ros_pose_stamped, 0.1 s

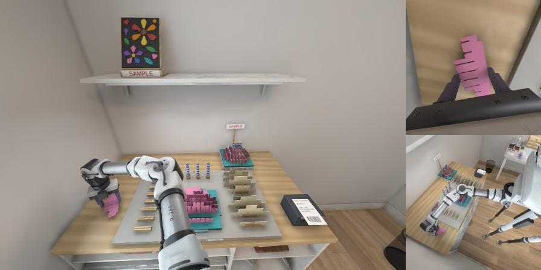R 704 440 32, 1 1 -100, 39 -92 -1, 64. Base. Camera 261 -3 654, 87 -3 -49, -4 -100 0
pose: {position: {x: 0.7036, y: 0.4399, z: 0.0315}, orientation: {x: -0.980, y: -0.198, z: -0.006, w: 0.004}}
gripper: {position: 0.0637}
base: {forward: 0.0000, left: 0.0000, turn_left: 0.000}

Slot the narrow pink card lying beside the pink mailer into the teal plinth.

pose: {position: {x: 0.6861, y: 0.4425, z: 0.0337}, orientation: {x: -0.967, y: -0.256, z: -0.006, w: 0.005}}
gripper: {position: 0.0621}
